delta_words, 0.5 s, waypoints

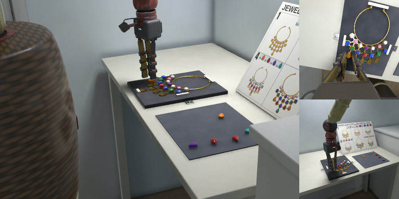R -22 414 1200, 1 100 1, 51 0 -86, 21. Camera 1246, -2 39 92, 100 6 0

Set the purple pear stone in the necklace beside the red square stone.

R right 42 up 16 near 173 cw 6
